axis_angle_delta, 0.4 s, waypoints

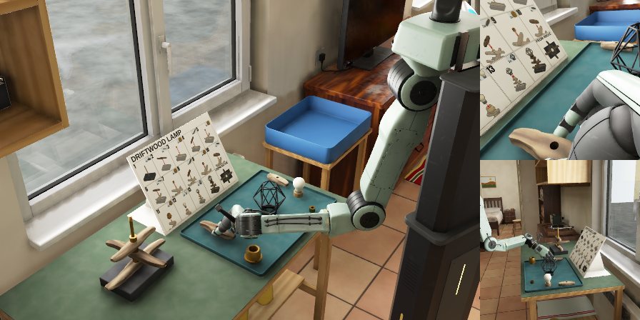R 491 360 39, 56 37 -74, 56 -83 1, 13, tips 19 32 148, 21 77 150, 9 52 79, -13 50 71. Base. Camera -765 1050 1196, 72 -45 -53, -53 -85 0

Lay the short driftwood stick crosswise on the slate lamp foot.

position: -0.7 5.2 6.3; rotation: 0.00 -0.04 -1.00 0.4; gripper: 0.0; thumb: 0.2 1.7 -0.4; index: 0.2 -1.6 -0.5; middle: 0.0 0.2 -0.3; ring: 0.0 0.1 -0.4
base: -0.1 0.0 0.0
